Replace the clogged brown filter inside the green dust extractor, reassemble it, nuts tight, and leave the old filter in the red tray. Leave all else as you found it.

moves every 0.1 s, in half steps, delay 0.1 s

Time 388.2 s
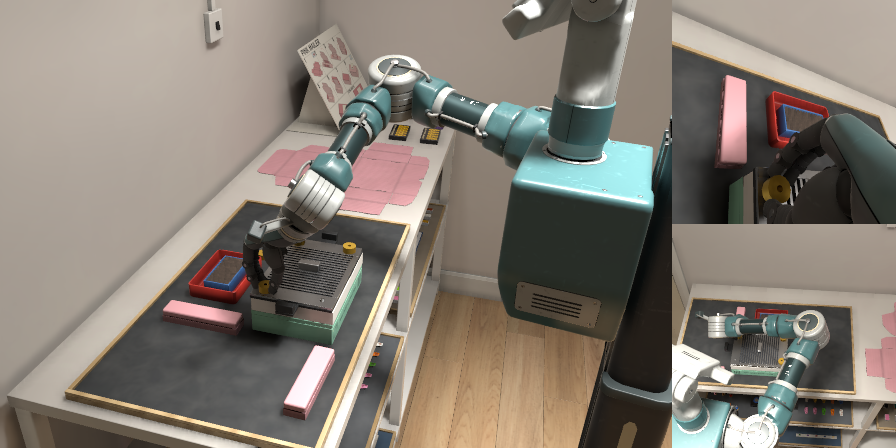C529 R472658488499600501437499578018t514529624i524561625m506562625r490543556l478542551e527587537

R503496497499492499500t501500500i499500500m499500500
R503496497499456499500t501499500i499501500m500501500e523486528
R503494497501416499500t500498500i500502500m500501500
R501494499501390499500t499498500i500502500m500502500e566484570
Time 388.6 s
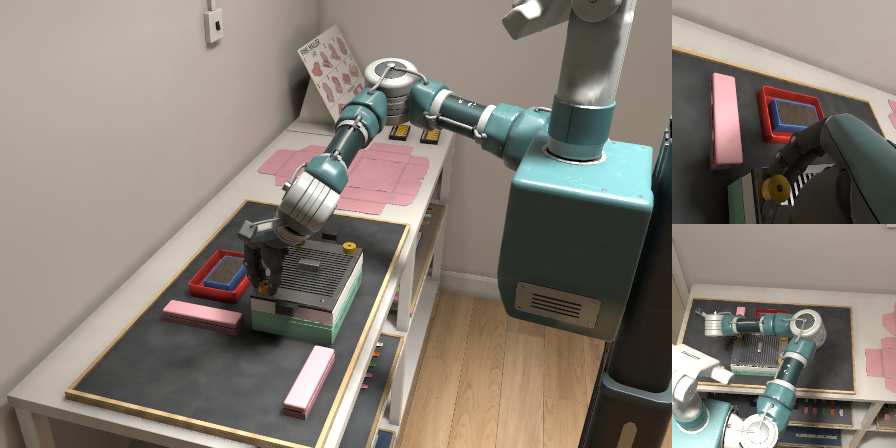C529 R473658488500600500431500572021t515528624i524563626m506563626r490543556l478542551e529586539

R501496499499380499500t499497500i500502500m500502500
R500496497499390499500t500492500i500510499m500510499r500500503l500499501e566494558
R497500497500410500500r500499504l501498505e543482531
R497500494500422500500t501495500r500498507l500499504
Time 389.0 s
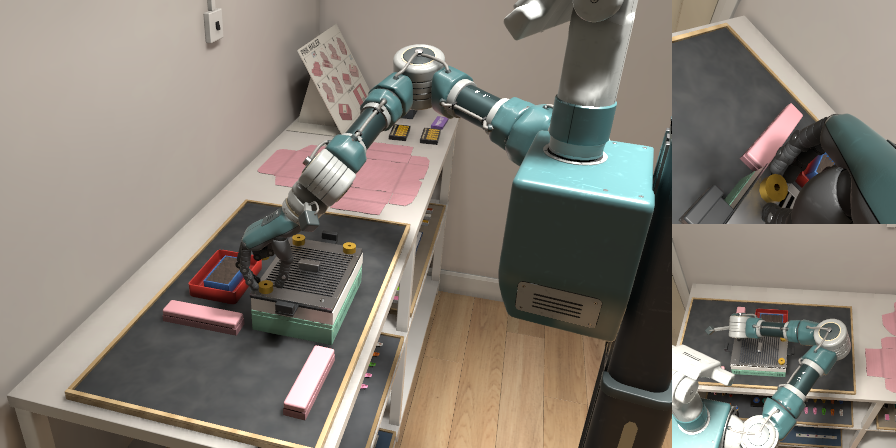C529 R473657488501600501400501497028t514524624i524567626m506567626r490542557l478541551e543583553

R500500494499428499500l500499503e517484509
R501498499499434499500r500501503l500500502
R501498499499440501500r500500502
R502498496499440501500r500500502l501500502
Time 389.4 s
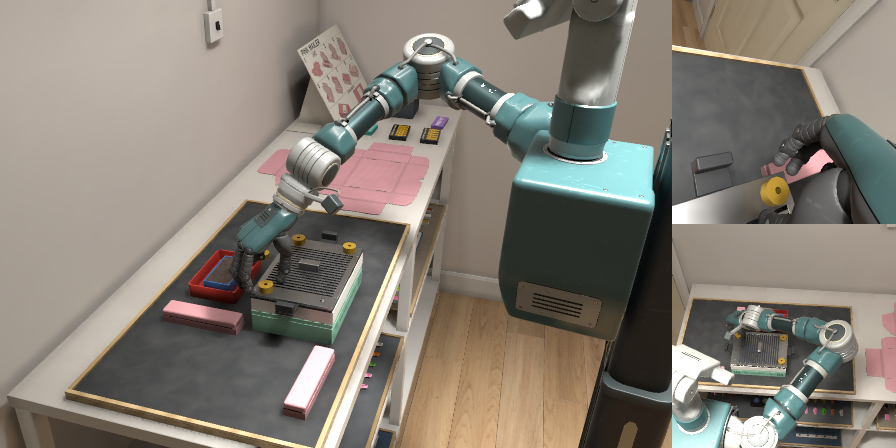C529 R472657487501600501419501441041t515519624i524575625m506574625r490541563l478540556e547581555

R502500496500436500500r500499502e497582511
R502500496500428500500l500500502e493614507
R504502499500418500500l500500502e482616490
R504500499500408500500r500500501e463594466
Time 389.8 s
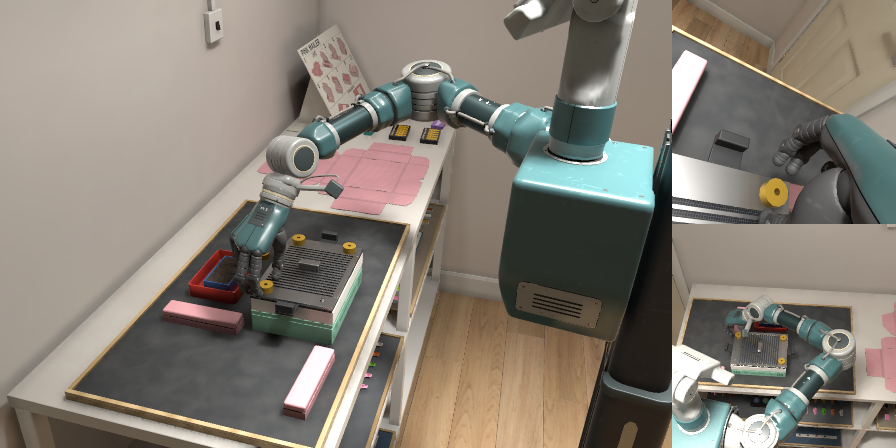C529 R472657487500600501458500409041t515519624i524575625m506574625r490540565l478540558e545601556

R503502497501394499500
R501502499501384499500t500505500i499496500m500496500
R500500497500380500500e419496414
R501502499501380499500i500496500m500496500
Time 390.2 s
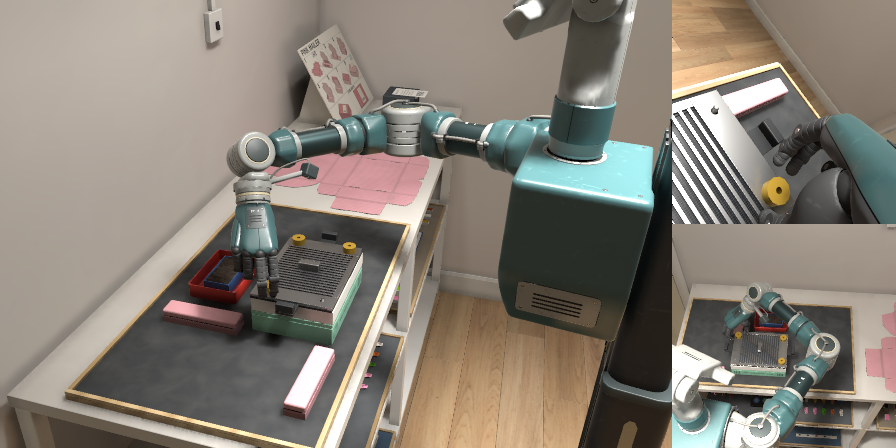C529 R473657487500600500525500403039t515520624i524574625m506574625r490540566l478540560e535608546

R501502499503380500500t500504500i500496500m500496500
R501502499503402500500m500496500e450478424
R499500499503450500500t500503500i500496500m500496500
Rt500499500i500497500m500496500
